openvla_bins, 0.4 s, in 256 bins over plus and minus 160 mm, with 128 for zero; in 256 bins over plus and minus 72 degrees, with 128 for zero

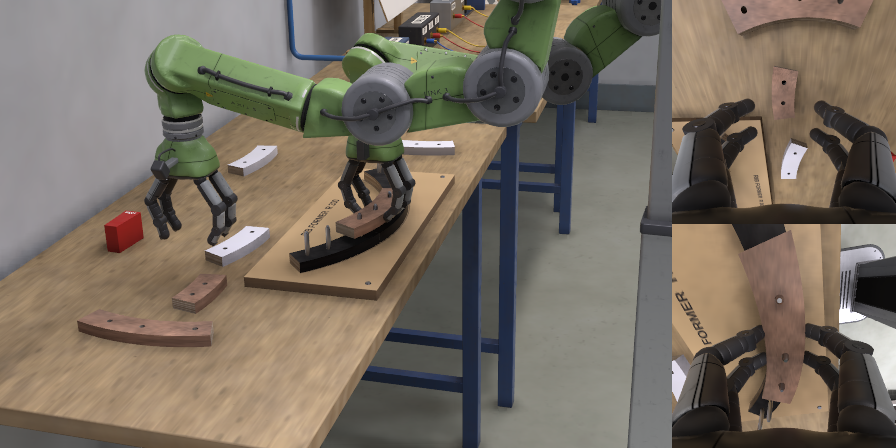R 71 -27 1791, 5 92 38, 88 14 -46, 37, tips 18 -26 145, 18 28 146, -18 27 146, -18 -26 145. L -216 8 1602, 5 93 37, -93 -9 35, 66, tips 19 41 146, 18 -41 147, -18 -41 146, -18 41 146. Base. Camera 710, -5 -93 -37

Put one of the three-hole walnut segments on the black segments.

129 137 131 128 128 129 45 128 128 128 128 128 128 128 128 128 128 128 128 128 128 128 128 128 128 132 128 128 128 128 128 128 128 128 128 128 128 128 128 128 128
